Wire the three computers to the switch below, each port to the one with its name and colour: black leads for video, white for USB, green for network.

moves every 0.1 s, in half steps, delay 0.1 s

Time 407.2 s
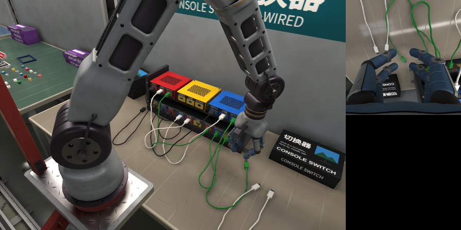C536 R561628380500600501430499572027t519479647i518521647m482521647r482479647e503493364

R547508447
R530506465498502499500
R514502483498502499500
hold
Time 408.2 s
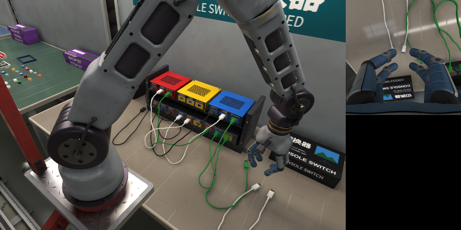C536 R572630367500600500433500574027t519479647i518521647m482521647r482479647e509497359

R499544502
R499566502500504500500
R496578502500506500500
R495586504500506500500
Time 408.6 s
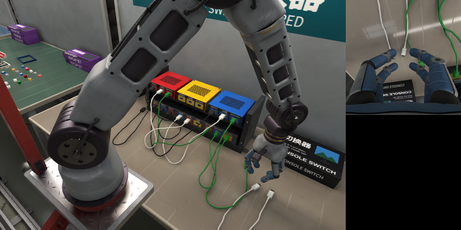C536 R572641368500600500435500576027t519479647i518521647m482521647r482479647e515501359

R496582502500506500500
R499566502500504500500
R499546502500504500500
R499524502
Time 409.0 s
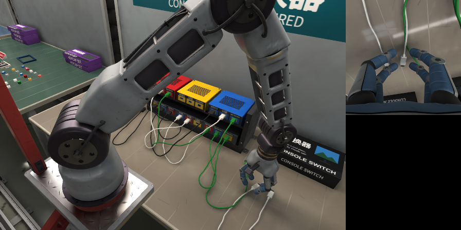C536 R571657368500600500438499578027t519479647i518521647m482521647r482479647e525511361

hold
hold
hold
hold
R500504500500506500500
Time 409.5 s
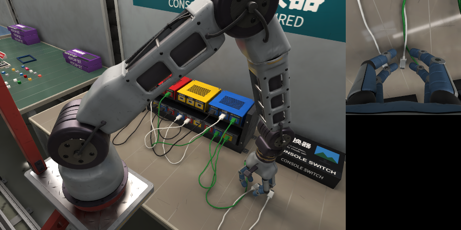C536 R571659368500600500438500579027t519479647i518521647m482521647r482479647e526513362

R499510502500512500500
R501514503500516500500
R501518503498518499500
R499522502498512499500
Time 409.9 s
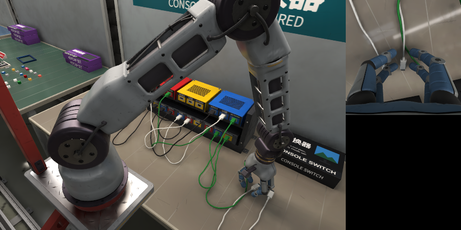C536 R571661369500600500446500584027t519479647i518521647m482521647r482479647e527515362

R499522502500504500500
R500514500
hold
hold
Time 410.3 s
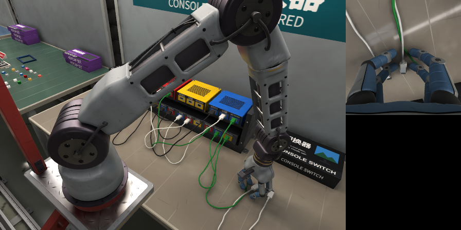C536 R571664369500600500449500586027t519479647i518521646m482521647r482479647e529517363

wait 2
R500506500t500504500i500497500m500496500r500504500
Rt500505500i500495500m500495500r500505500
Rt500505500r500505500
Rt500505500i500495500m500495500r500505500
Rt500505500i500495500m500495500r500505500
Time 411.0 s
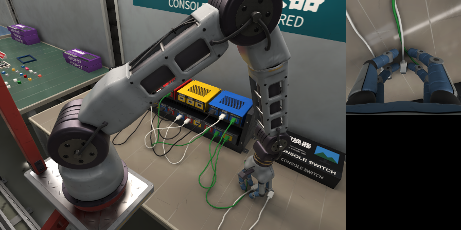C536 R571664369500600500449500586019t519483647i518517646m482517647r482483647e529517363

Rt500506500i500495500m500495500r500505500
Rt500506500i500495500m500499500r500501500
Rt500506500i500495500
Rt500506500i500495500
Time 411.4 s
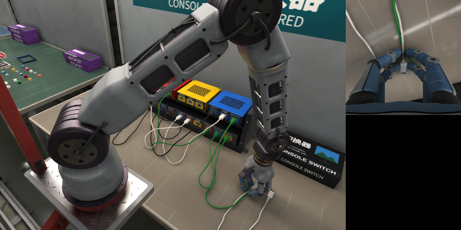C536 R571664369500600500449500586006t519490647i518512647m482516647r482485647e529517363

Rt500506500i500495500
Rt500506500i500495500
Rt500507499i500494499
Rt500508499i500492499
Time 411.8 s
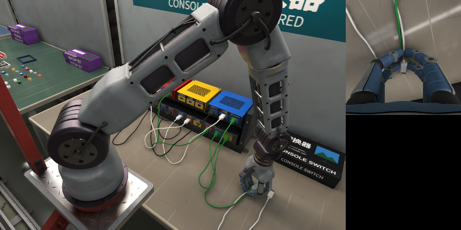C536 R571664369500600499449501586002t519493648i518510648m482516647r482485647e529517363

Rt500511495i500486494m500489496r500511496
Rt500527483i500464477m500466481r500534481
Rt500540469i500449455m500450462r500549462
Rt500543464i500446447m500447454r500552454
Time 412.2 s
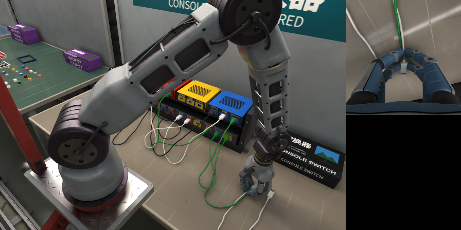C536 R571664369500600499449500586000t519494648i518509648m482514646r482488646e529517363

Rt500542465r500551455
Rm500448455
hold
Ri500446448
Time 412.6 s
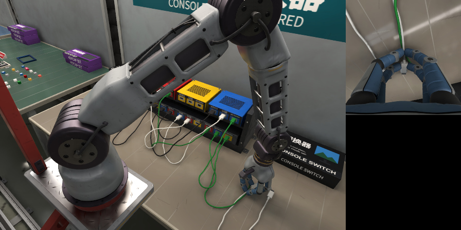C536 R571664369500600500449500586000t519495647i518509647m482514646r482488646e529517363

hold
R498502499
R498486499
R493466500501498498500
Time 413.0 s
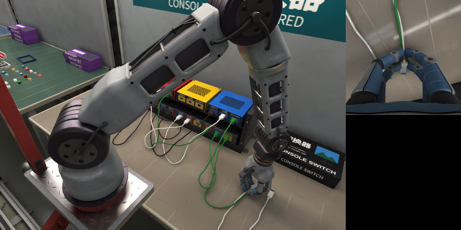C536 R571664369500600500449500586000t519495647i518509647m482514646r482488646e529517363

R467454502501490498500
R436452506500482500500
R415454509500476500500
R406458512500474500500
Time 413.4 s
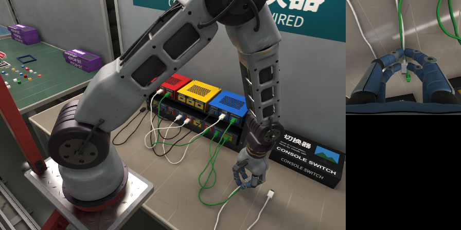C536 R561654370501600500441500581000t519495647i518509647m482514646r482488646e522508363

R405460521499474502500
R408458528499476502500
R412454536499480502500
R417452543502484501500
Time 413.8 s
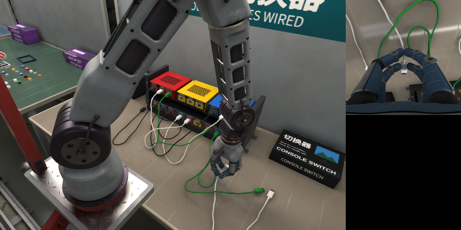C536 R541645375501600500427501568000t519495647i518509647m482514646r482488646e507497365

R421450551502486501500
R426448554499490502500
R432448560499494502500
R436448565502496501500
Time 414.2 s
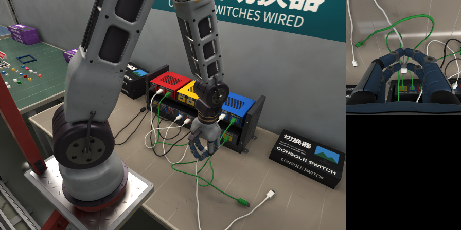C536 R524634386501600499421501561000t519495647i518509647m482514646r482488646e489487369

R437452571
R440458578
R439470582
R442482584
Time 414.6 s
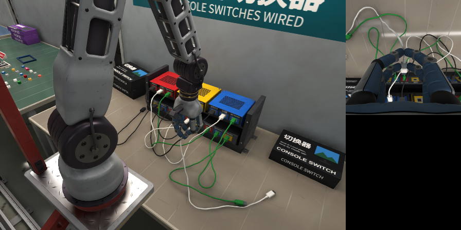C536 R510624402501600500420501560000t519495647i518509647m482514646r482488645e473481370

R457490591
R475496596
R501504597
R523512589
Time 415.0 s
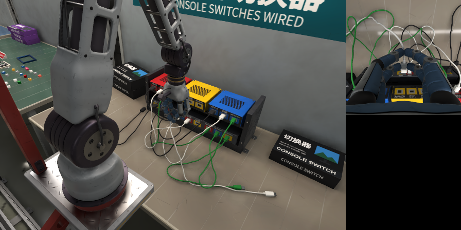C536 R502622422501600500420501560000t519495647i518509647m482514646r482488645e468482377

R535528578
R534544561
R527562535
R521570509
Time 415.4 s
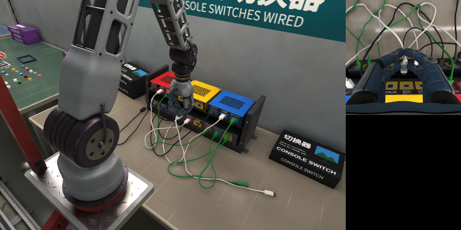C536 R509629437500600500420500560000t519495647i518509647m482514646r482488645e476489391

R524566492
R530556484
R535546483
R538540486501502498500
